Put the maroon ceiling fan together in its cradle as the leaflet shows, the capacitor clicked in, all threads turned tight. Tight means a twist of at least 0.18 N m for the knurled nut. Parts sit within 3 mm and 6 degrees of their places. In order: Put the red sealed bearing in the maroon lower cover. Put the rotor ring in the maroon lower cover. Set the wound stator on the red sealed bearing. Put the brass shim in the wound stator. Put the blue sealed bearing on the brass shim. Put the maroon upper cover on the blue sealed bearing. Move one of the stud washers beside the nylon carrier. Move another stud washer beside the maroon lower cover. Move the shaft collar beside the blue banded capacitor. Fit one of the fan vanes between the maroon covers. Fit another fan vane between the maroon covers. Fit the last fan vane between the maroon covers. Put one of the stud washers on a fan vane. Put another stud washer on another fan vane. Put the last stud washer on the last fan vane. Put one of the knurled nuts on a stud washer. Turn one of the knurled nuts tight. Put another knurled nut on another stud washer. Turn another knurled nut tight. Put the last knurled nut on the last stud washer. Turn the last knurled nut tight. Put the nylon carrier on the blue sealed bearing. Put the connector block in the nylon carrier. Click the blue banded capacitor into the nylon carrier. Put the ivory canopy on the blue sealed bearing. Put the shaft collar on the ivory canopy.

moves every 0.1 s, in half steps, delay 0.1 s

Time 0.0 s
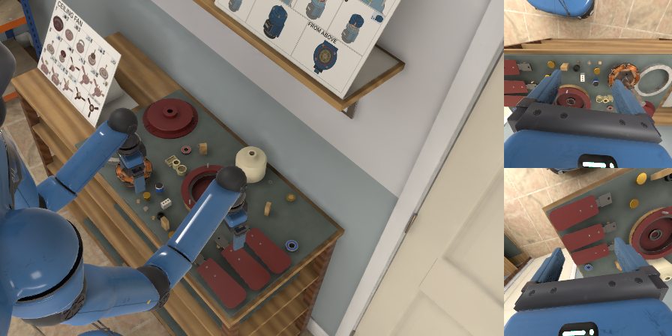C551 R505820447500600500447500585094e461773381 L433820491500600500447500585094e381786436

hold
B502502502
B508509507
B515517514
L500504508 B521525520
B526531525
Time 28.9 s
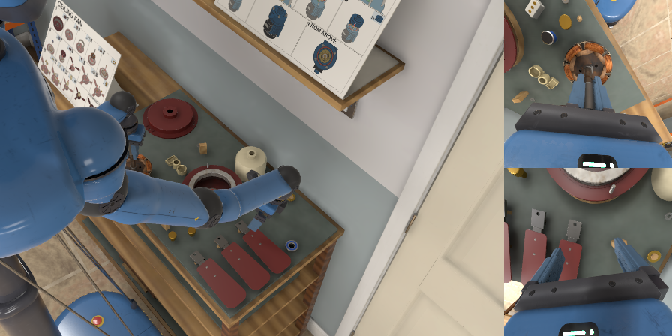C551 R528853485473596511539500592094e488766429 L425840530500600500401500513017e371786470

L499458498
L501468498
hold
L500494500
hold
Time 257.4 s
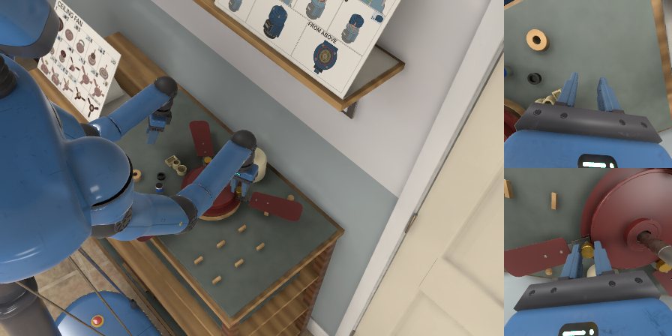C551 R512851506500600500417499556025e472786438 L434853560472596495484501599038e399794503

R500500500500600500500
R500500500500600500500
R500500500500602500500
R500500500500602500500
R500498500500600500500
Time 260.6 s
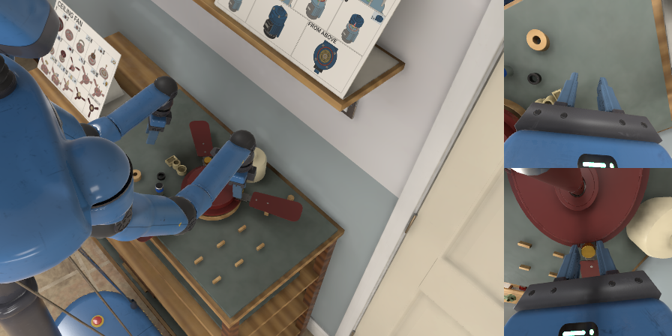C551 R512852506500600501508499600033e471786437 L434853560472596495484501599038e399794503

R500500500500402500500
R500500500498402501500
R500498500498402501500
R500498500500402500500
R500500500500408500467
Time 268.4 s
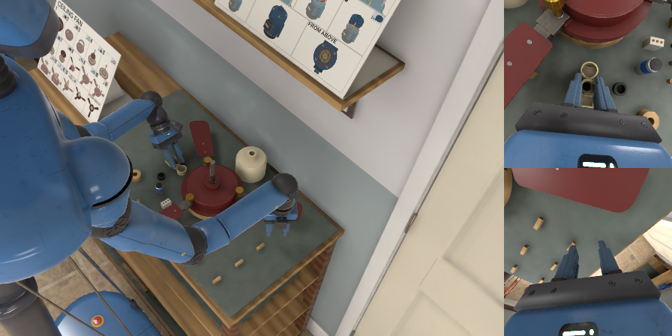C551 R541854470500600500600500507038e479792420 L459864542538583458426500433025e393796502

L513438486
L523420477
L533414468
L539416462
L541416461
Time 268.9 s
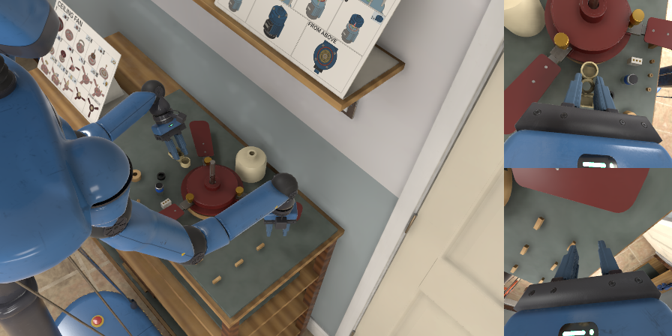C551 R541853470500600500600500507038e479792420 L465845536538583459426500432025e393797497

L541416461
L543416461
L543418461
L543428459
L544442458
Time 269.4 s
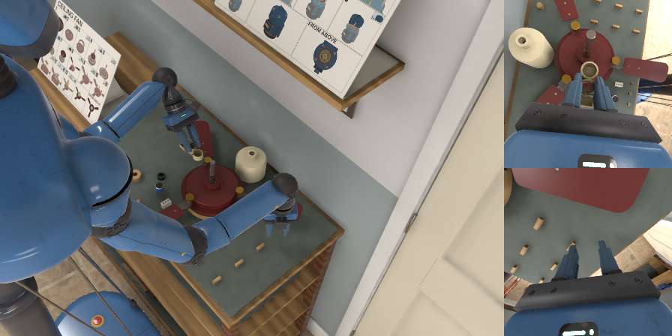C551 R541854470500600500600500507038e479792420 L477822525538583459426500432025e400795497

L552466450
L560488446
L548504455
L529512471
L513508488
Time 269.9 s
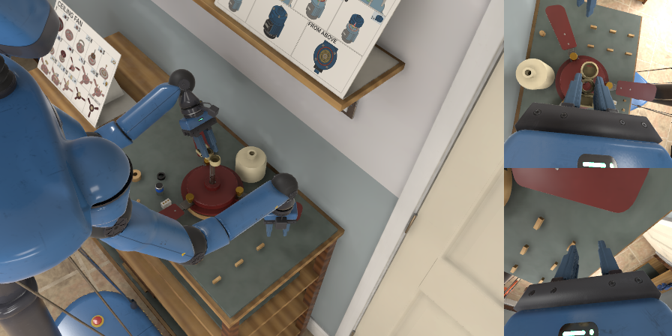C551 R541854470500600500600500507038e479792420 L490817512537583459426500433025e406794494

L503502497
hold
hold
L500504500
L501508502
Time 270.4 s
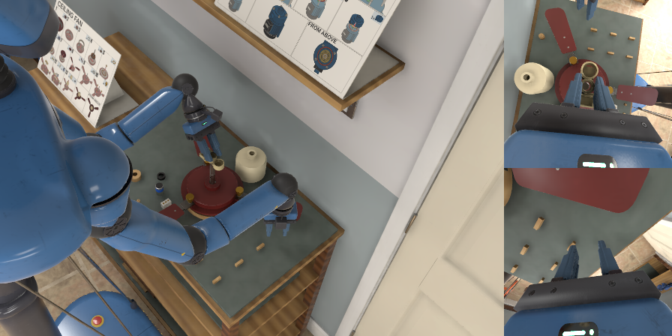C551 R541853470500600500600499507038e479792420 L492818512538583459426500433025e406794494

L499512502
L498516501
L500524500
L500534500
L498550499
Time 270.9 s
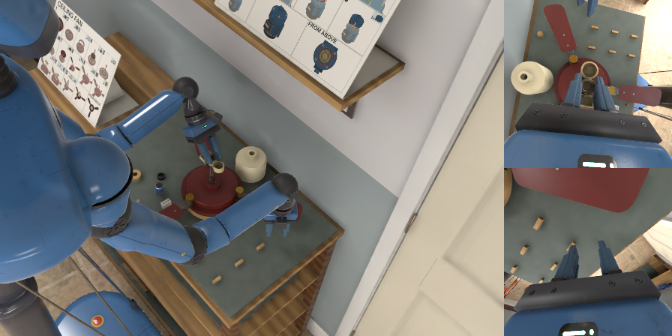C551 R541853470500600500600500507038e479792420 L492823512538583458426500433025e405795493

L498566499
L500572500
L500568500
L498552501
L498532501
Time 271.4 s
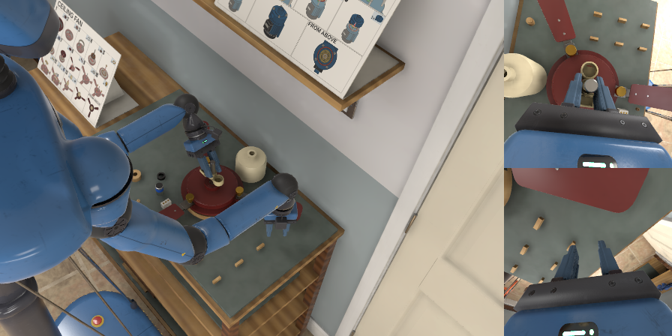C551 R541854470500600500600500507038e479792420 L492841512538583458426499433025e403796492

L500516500
L500508500500500500514
L500504500
hold
hold
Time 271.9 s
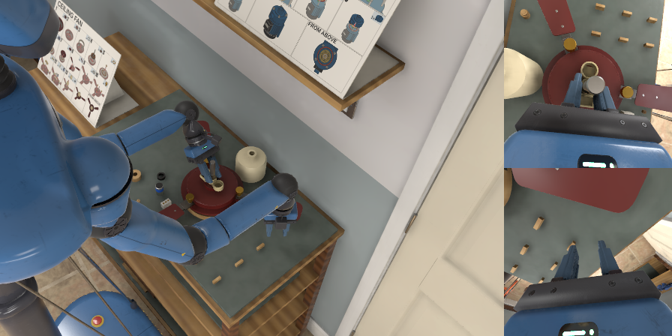C551 R541853470500600500600500507038e479792420 L492844512538583458426500433029e403796492

hold
hold
hold
hold
L488490510
L474482524502500499510
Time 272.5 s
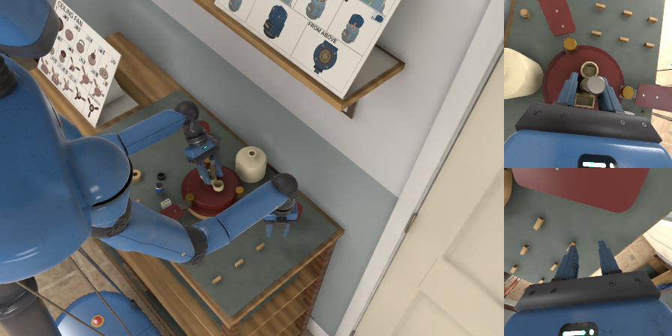C551 R541854470500600500600500507038e479792420 L491844513538583458426500433039e402796492

L452490545
L432504561
L417514561
L409522546
L413524516
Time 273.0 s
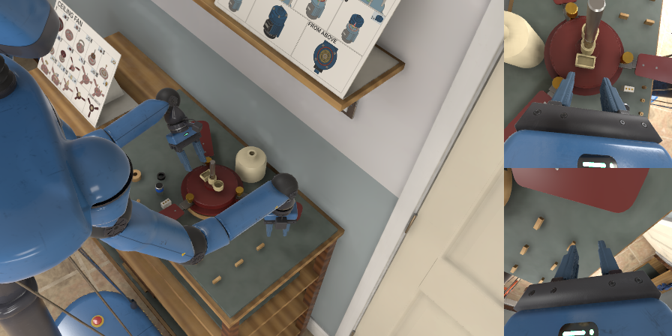C551 R541854470500600500600500507038e479792420 L472845527538583459426501432049e393798493

L421526485
L437528447501502502500
L453530415
L470530400
L481530403
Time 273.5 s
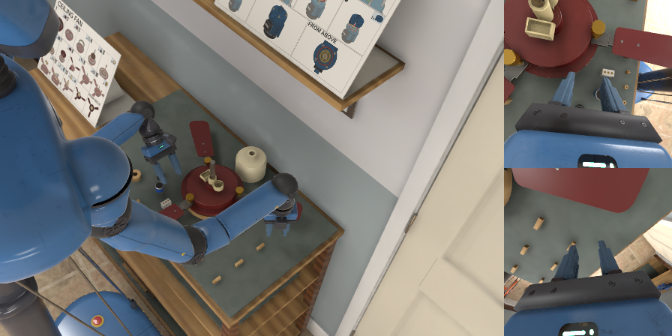C551 R541853470500600500600500507038e479792420 L456854508537583459426500433049e378803478

L491530430
L497528459
L500518484
L499506496
hold
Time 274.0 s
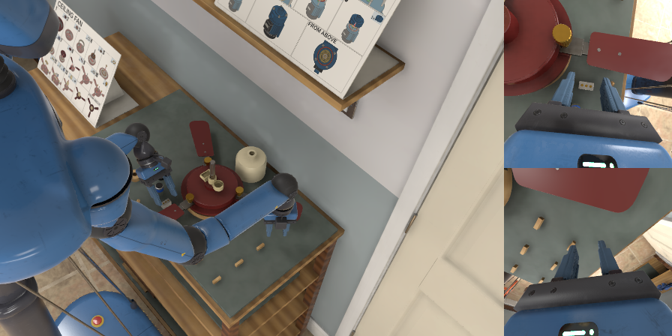C551 R541854470500600500600500507038e479792420 L455859500537583459426500433049e373804472

hold
L499508498
L500516500499498498500
L500522500
L500522500
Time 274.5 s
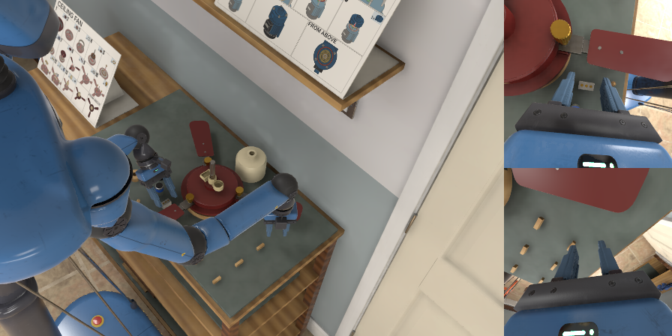C551 R541853470500600500600500507038e479792420 L455862500538583459426500432049e373804472

L500518500
L500510500
L500504500
hold
hold
L500500500500500500460
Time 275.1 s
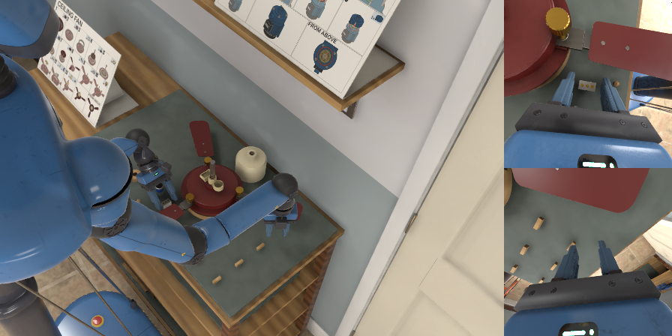C551 R541854470500600500600500507038e479792420 L455865500538583459426500432049e373804472

L500500500500500500460
L500500500500500500460
hold
hold
L499498498500500500462
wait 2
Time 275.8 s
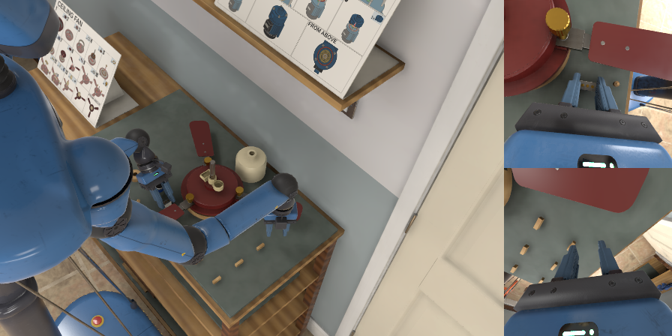C551 R541854470500600500600500507038e479792420 L455865500538583459426500432030e373804472

L500500500
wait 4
L501480502
L502458506
L506450521
L513448540
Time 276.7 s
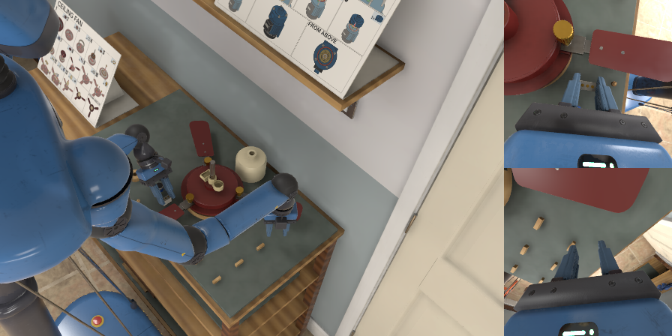C551 R541853470500600500600500507038e479792420 L455858502538583459426501432030e374804473

L530448562
L548452574499500502500
L568454566
L582454548
L591458520
